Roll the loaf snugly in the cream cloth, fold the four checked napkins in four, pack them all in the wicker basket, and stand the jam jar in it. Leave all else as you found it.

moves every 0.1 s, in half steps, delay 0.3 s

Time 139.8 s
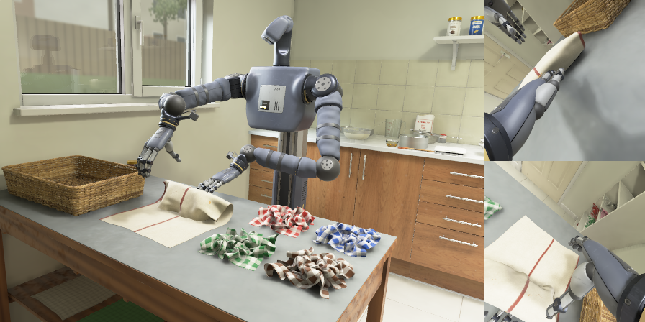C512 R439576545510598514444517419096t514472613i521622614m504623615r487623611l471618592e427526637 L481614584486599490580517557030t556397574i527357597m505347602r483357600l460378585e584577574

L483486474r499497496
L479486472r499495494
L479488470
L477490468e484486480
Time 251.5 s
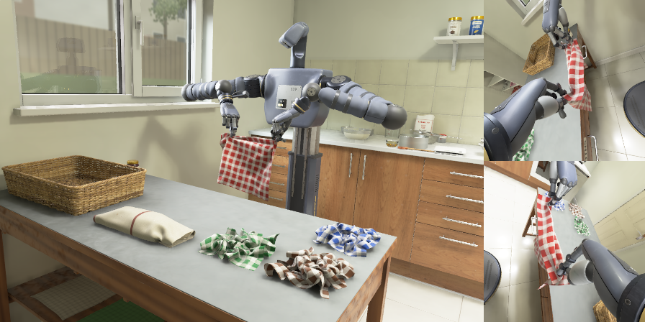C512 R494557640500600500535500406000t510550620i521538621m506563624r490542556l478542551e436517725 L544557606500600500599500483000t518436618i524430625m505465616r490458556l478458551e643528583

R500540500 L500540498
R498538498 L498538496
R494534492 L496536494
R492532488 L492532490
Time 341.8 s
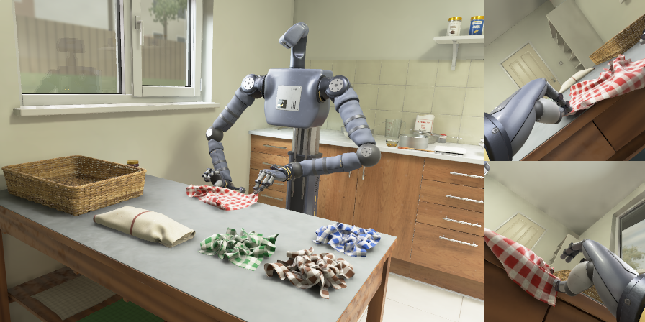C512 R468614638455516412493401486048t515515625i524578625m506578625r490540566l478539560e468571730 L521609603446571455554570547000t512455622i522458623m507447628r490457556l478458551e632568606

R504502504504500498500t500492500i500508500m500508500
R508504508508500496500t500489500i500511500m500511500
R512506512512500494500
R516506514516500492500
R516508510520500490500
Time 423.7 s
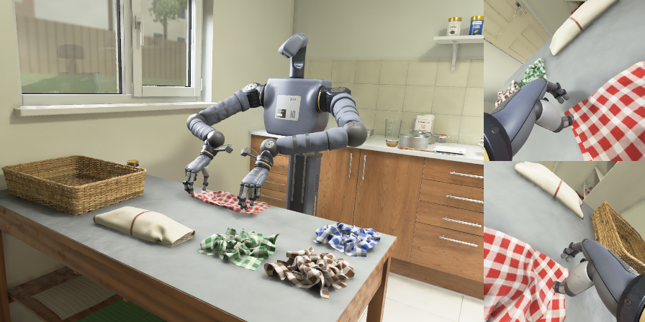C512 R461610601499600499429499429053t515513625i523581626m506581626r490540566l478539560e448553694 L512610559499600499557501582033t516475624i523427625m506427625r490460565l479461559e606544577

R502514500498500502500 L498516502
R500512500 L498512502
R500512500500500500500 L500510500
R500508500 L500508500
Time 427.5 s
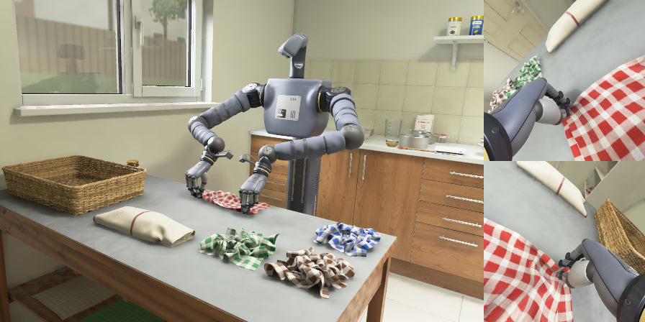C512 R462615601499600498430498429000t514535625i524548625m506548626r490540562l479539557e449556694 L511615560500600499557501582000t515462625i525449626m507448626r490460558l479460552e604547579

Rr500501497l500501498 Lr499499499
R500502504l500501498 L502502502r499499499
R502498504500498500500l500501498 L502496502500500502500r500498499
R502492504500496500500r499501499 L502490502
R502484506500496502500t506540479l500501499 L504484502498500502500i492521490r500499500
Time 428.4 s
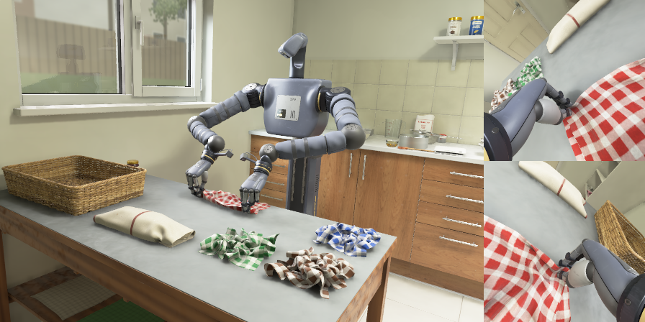C512 R462613602498600498431498427000t514535625i524548625m506548626r490541557l478541552e449555695 L512613560499600498557502582000t515462625i525450626m507448626r490457556l478458551e606547578

R502468512496492502500 L510468516496500502500
R502468512496492502500e486480514 L510470516
R502474510498494502500 L508476514498498502500t506457477m497522486
R500484506498496502500 L506484512498500502500
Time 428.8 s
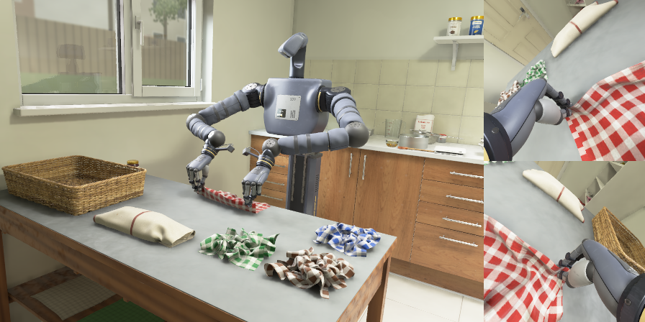C512 R462608603497600496435495424000t514536625i524548625m506548626r490543556l478542551e446553698 L513607563496600495557506582000t515462625i525451625m507448627r490457556l478458551e609545577

R500492502 L502490506
hold
L500500500
hold
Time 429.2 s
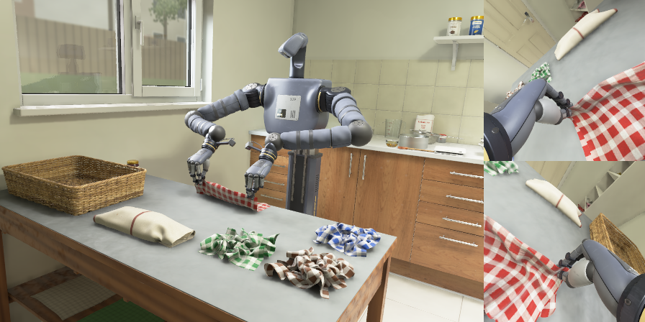C512 R462602605495600494439492421000t514536625i524548625m506548626r490543556l478542551e444550701 L515602566495600493557508582000t515462625i525451625m507448627r490457556l478458551e611543577

R500498502 L502498502
R504490506500498500500 L506490506
R506480510498494502500 L510480514498500502500
R510466516496492502500 L516466522496498502500
R514456522496490502500 L521456530496498502500e516478494
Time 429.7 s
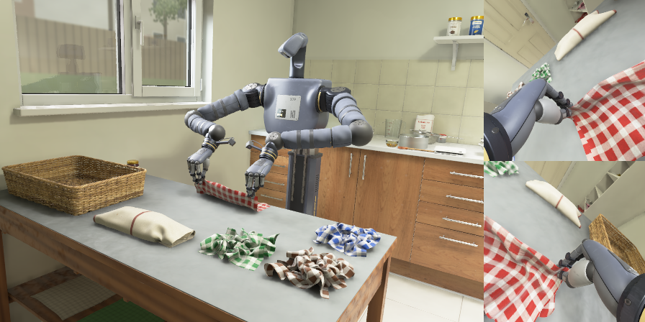C512 R462602606495600493439492421000t514536625i524548625m506548626r490543556l478542551e444550701 L515601566495600493557508582000t515462625i525451625m507448627r490457556l478458551e611543577

R515452524496490502500 L523452532496500502500
R515452524496488504500 L523452532
R517452524496488504500 L523454532496500502500
R517454526496488502500 L525456535496498502500
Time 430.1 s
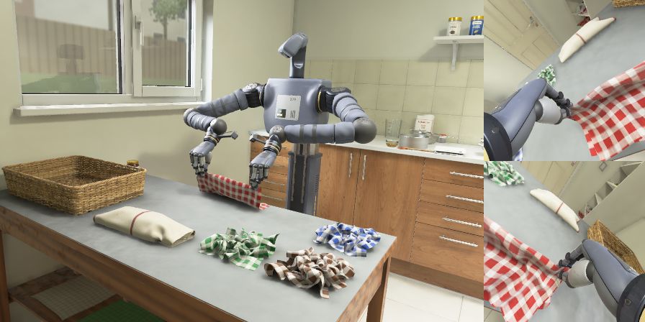C512 R464595609494599491444489418000t514536625i524548625m506548626r490543556l478542551e442547705 L518595570493599491556511582000t515462625i525451625m507448627r490457556l478458551e614540576

R517456530496488502500 L525456537496498502500
R517458532496488502500e489474530 L525456539494498502500
R517458532496488502500e489470530 L525458539494496502500
R517460530494488502500 L525460537496496502500
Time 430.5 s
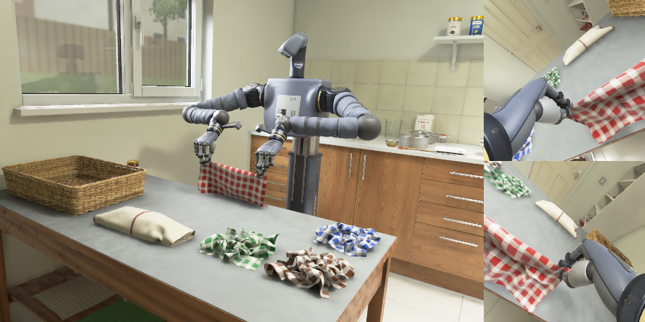C512 R468584614492599487452485414000t514536625i524548625m506548626r490543556l478542551e440543710 L524584578491599488555515582000t515462625i525451625m507448627r490457556l478458551e618537576

R515466524496490502500 L521468532498498502500
R510476518498492502500 L514478522498498502500
R504488510 L506488510
hold
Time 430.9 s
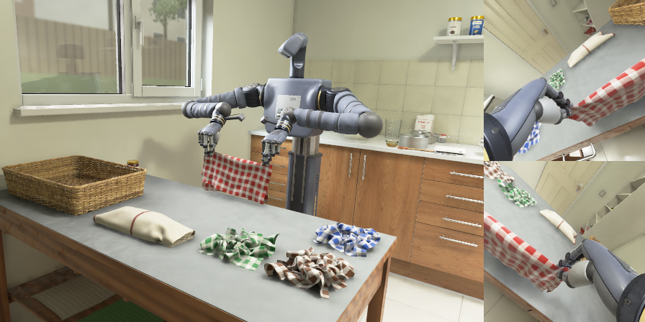C512 R472575621492598482460480410000t514536625i524548625m506548626r490543556l478542551e438538717 L529575586489598484553519583000t515462625i525451625m507448627r490457556l478458551e619535575

L500500500
hold
hold
hold
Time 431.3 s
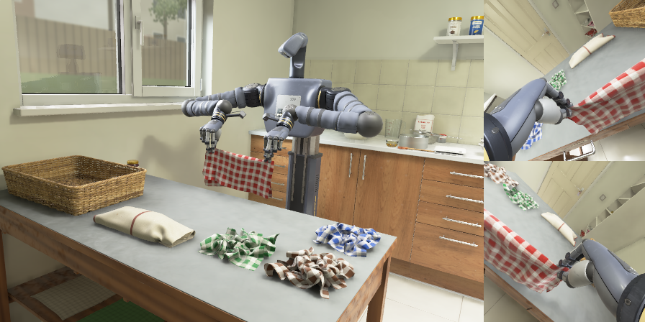C512 R473572623492598481463479410000t514536625i524548625m506548626r490543556l478542551e437536719 L531572588489598483552520583000t515462625i525451625m507448627r490457556l478458551e619534575

B501500497
L500500500 B503500485
B507500467
R496500502 L496500502 B511500450
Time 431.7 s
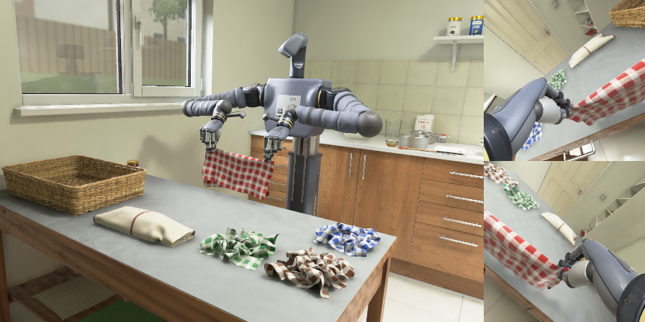C512 R473573623492598481463480410000t514536625i524548625m506548626r490543556l478542551e437536719 L531572588489598483552520583000t515462625i525451625m507448627r490457556l478458551e619534575

B513499441
B512499441
B511499449
B508500464
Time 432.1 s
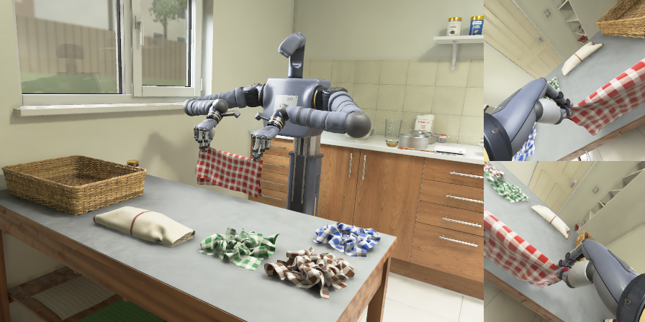C512 R463572631489598482453480414000t514536625i524548625m506548626r490543556l478542551e438536729 L517572591487598484561520577000t515462625i525451625m507448627r490457556l478458551e606535569

B504500483
R504500496 L504500498
hold
hold
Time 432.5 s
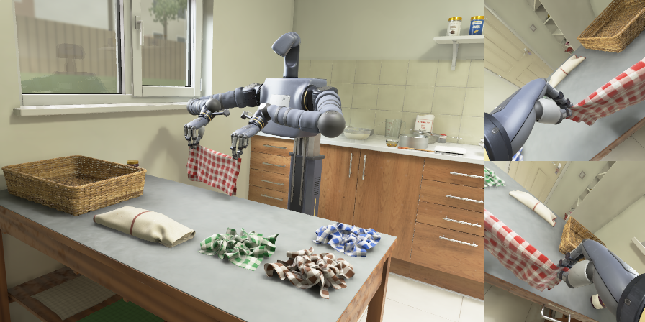C512 R451573644488598484442480421000t514536625i524548625m506548626r490543556l478542551e440536746 L500572597485598486570520568000t515462625i525451625m507448627r490457556l478458551e582535562

L500500500
R498500502
hold
hold
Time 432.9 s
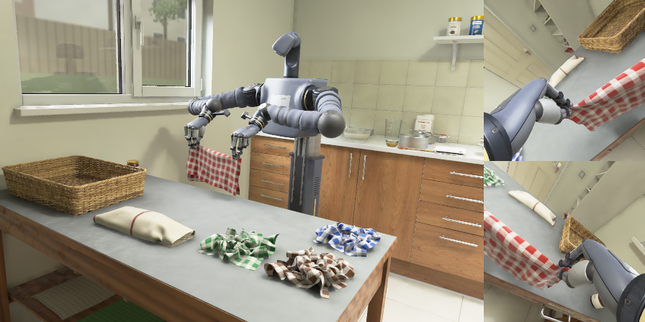C512 R452573644487598484442480421000t514536625i524548625m506548626r490543556l478542551e440536746 L500572597485598486571520568000t515462625i525451625m507448627r490457556l478458551e581535562

hold
hold
hold
hold
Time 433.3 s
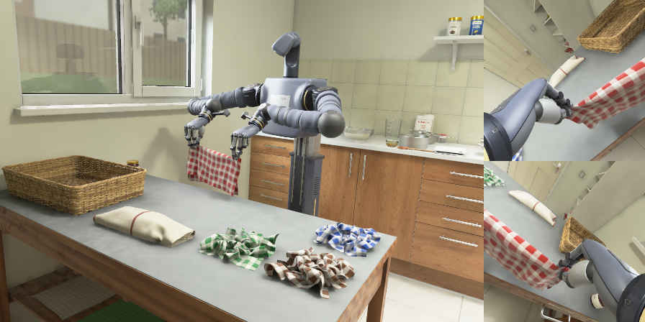C512 R451573644487598484442480421000t514536625i524548625m506548626r490543556l478542551e441536746 L499573597485598486571520568000t515462625i525451625m507448627r490457556l478458551e581535562

hold
hold
hold
hold
R504502504 L506502508502498498500
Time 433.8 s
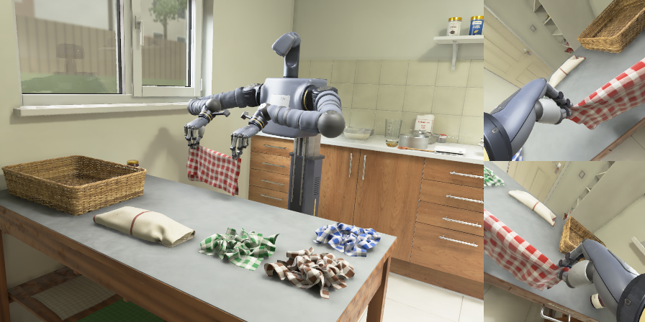C512 R451573644487598484442480421000t514536625i524548625m506548626r490543556l478542551e440536746 L499573597485598486571520568000t515462625i525451625m507448627r490457556l478458551e581535562

R508504506502498498500 L514504516504496496500
R510508510 L523508524506494494500
R512510512504498498500 L529510529508490494500
R516510514504498498500 L533510533508490492500
R516510514504498496500 L533510535508490492500
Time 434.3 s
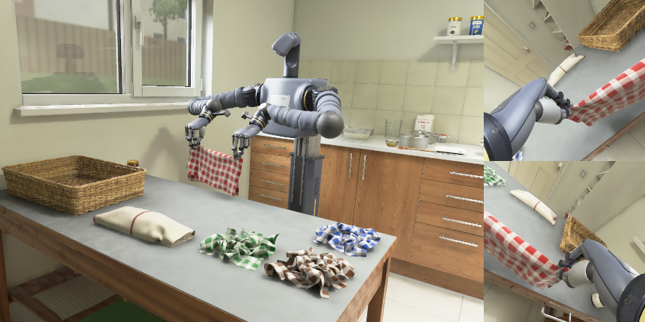C512 R453573645488598485442481421000t514536625i524548625m506548626r490543556l478542551e441536746 L501573599487598488570518569000t515462625i525451625m507448627r490457556l478458551e580535562

R514510514 L531510533508490492500e478510506
R514512514502498498500 L529512531508490492500e476496505
R512518512502498498500 L525518525506492494500e480488502
R510528508502498498500 L518528520e488490500
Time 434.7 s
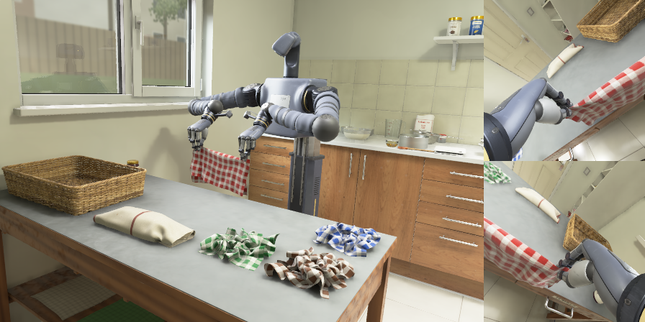C512 R455575647490599487443483420000t514536625i524548625m506548626r490543556l478542551e441537748 L508575605492599492566511575000t515462625i525451625m507448627r490457556l478458551e577538564

R506538506 L512538512500498500500e492494500
R502544502 L506546506496500502500e496506502
R502548502498500502500 L502548502494502504500e502518504
R502550502 L502550502494504504500e506524506
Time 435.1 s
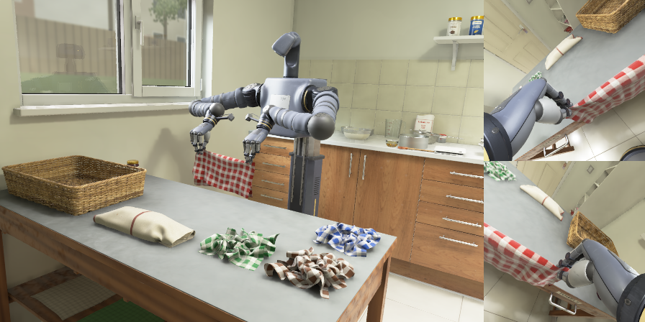C512 R458580650492599488444486419000t514536625i524547625m506548626r490543556l478542551e442538750 L513580611496600496562505578000t515462625i525451625m507448627r490457556l478458551e573537564

R502550502498500502500 L502550502494502504500e504526506
R500548500498500502500 L502548502496502504500
R496542494 L498542496496504504500
R492536488498500500500 L492536488496504504500
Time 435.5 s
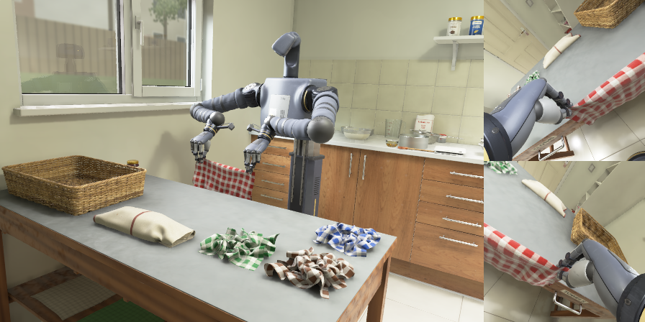C512 R459591650491599487444484419000t514536625i524548625m506548626r490543556l478542551e444542751 L514591612494599492563510577000t515462625i525451625m507448627r490457556l478458551e573540565

R486528478 L486528478496504502500
R479522472 L481522470498504502500
R477518468 L479518466498504502500
R477516468 L479518468498504502500
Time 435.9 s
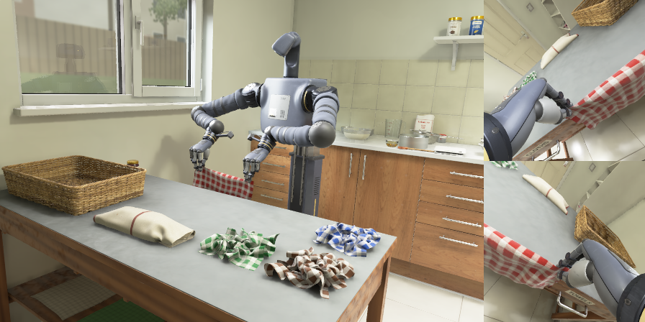C512 R457600648490599486444483419000t514536625i524547625m506548626r490543556l478542551e445547750 L513600610491599489564514575000t515462625i525451625m507448627r490457556l478458551e575544566

R477516466e495506472 L479516468498504502500
R477516466e495504470 L477516466
R477514466e495504472 L477514464
R475512465 L475512465
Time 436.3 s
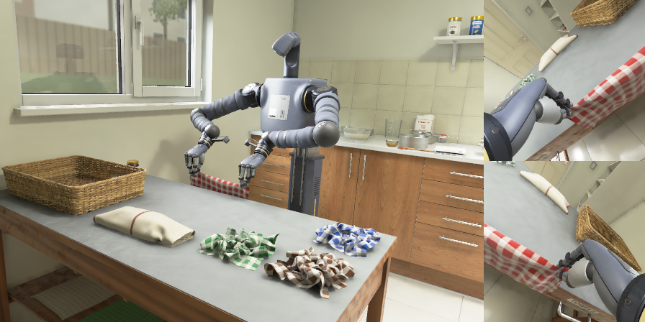C512 R452604642490599486444483419000t514536625i524548625m506548626r490543556l478542551e445550746 L508604603489599488566517573000t515462625i525451625m507448627r490457556l478458551e578544565

R475512465 L475512465
R475512465 L475512465
R475512465 L477510464
R477510466 L477510466
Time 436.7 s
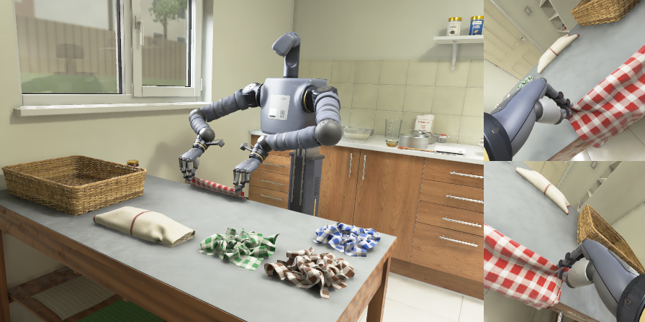C512 R447607634490599486444483419000t514536625i524547625m506548626r490543556l478542551e444551739 L503607596489599488567517573000t515462625i525451625m507448627r490457556l478458551e580542565

R481508472 L481510472
R486506480 L486508480
L494504490
R498500498
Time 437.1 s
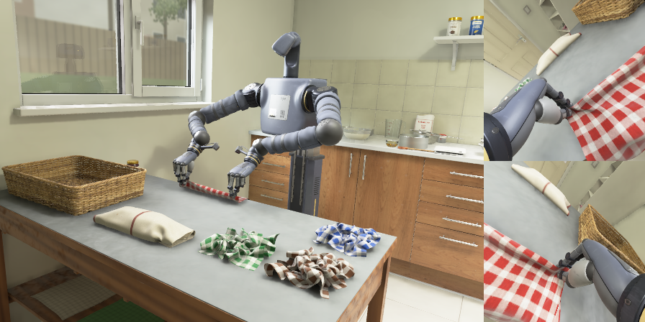C512 R442610627490599486444483419000t514536625i524548625m506548626r490543556l478542551e444552732 L498610588489599487566517573000t515462625i525451625m507448627r490457556l478458551e581542564

hold
hold
hold
hold
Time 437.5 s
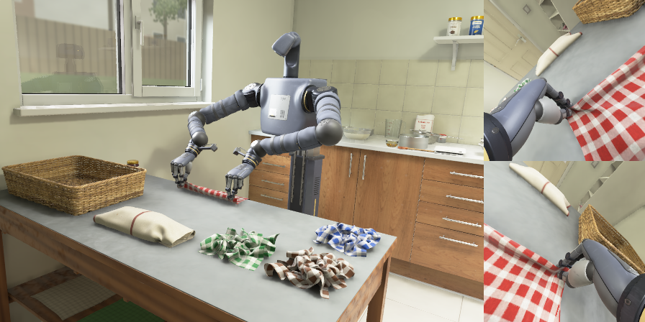C512 R441610625490599486444483419000t514536625i524548625m506548626r490543556l478542551e444553730 L496610586489599488567517573000t515462625i525451625m507448627r490457556l478458551e581542564

hold
hold
hold
hold
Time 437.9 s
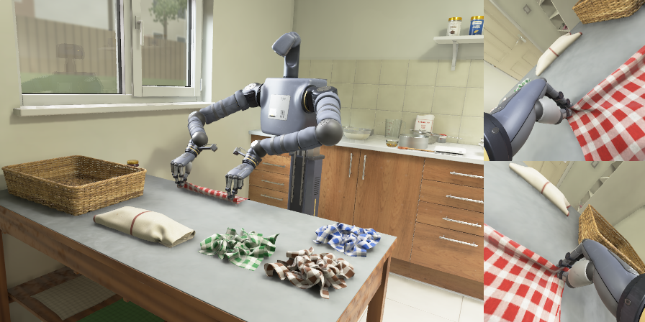C512 R441610625490598486444483419000t514536625i524548625m506548626r490543556l478542551e444553730 L496610586489599488566517573000t515462625i525451625m507448627r490457556l478458551e581542564

R498502498 L498502496
R496504494502500498500 L496504494
R494508490504500498500 L494506492
R492510488504500498500 L492508490502502498500
R492510488504500496500 L492510488
R492510488506500496500 L492508488502500498500
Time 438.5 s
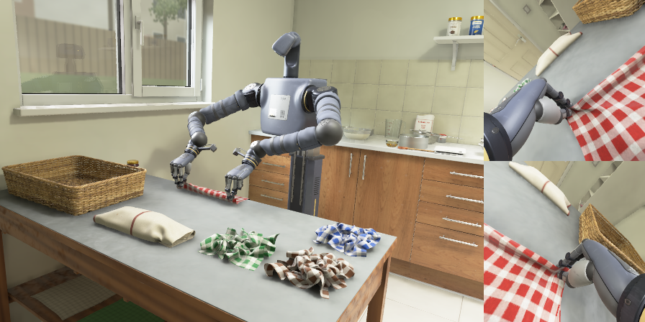C512 R440611624491599487444484419000t514536625i524548625m506548626r490543556l478542551e444553729 L496611586489599488566517573000t515462625i525451625m507448627r490457556l478458551e580542564

R494508490 L494508492
R494506494502500500500 L496506494
L498502496
hold
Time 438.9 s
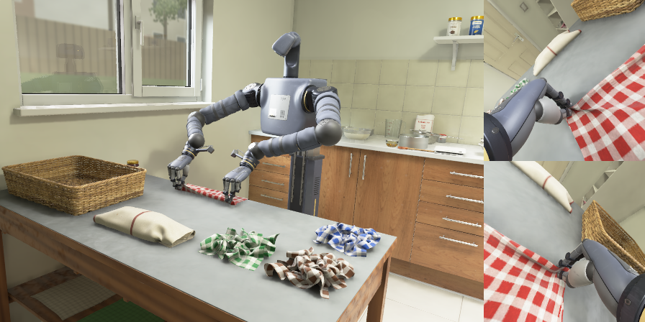C512 R439613621493599490443488418000t514536625i524548625m506548626r490543556l478542551e444553726 L494613584490599489567515573000t515462625i525451625m507448627r490457556l478458551e580542564

hold
hold
hold
Rt506539480
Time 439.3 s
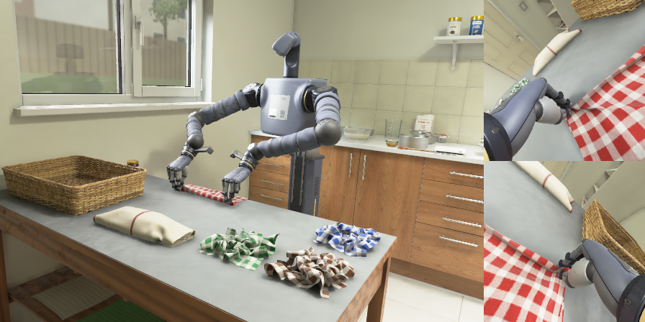C512 R438614621493599491443489418000t514536625i524548625m506548626r490543556l478542551e444553724 L494613583490599489567515573000t515462625i525451625m507448627r490457556l478458551e580542565

Rt505531485i495488494m498487490r500499501l500500501
Rt503511495i500505500m500505497r500498504
Rt501491500i499520501m500517500r500499506l501498504
Rt501485501i498522501m500518500r500498508l501498507
Rt500482502i498518500m500518501
Rt500492501i499508500m500509500l500499504
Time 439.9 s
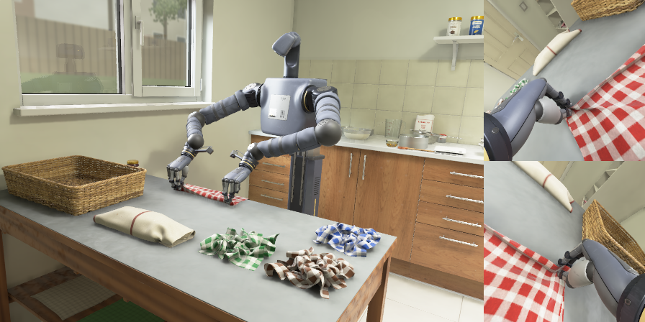C512 R438614621493599491443489418000t514537624i526548625m507550625r490542557l478542552e444553724 L494613583490599489567515573000t515462625i525451625m507448627r490457556l478458551e580542565

Rt500498500i500502500m500503500r500500502
Rr500500501
Ri500499500
hold
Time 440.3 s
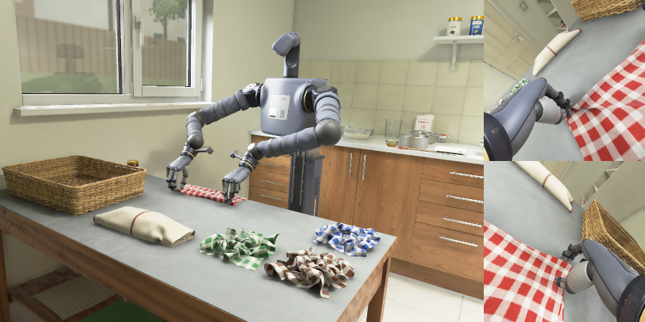C512 R438614621493599491443489418033t515523625i524571626m507571625r490540566l478539559e444553725 L494613583490599489567515573000t515462625i525451625m507448627r490457556l478458551e580542565

hold
R500488500t500497500i500504500m500503500e494488500
R500476500 Le498494498
R500462502498500500500t500497500m500503500
R502454506496498502500t500497500i500503500m500503500
R512456516492498504500t500489500i500510500m500511500
R525466525488498508500
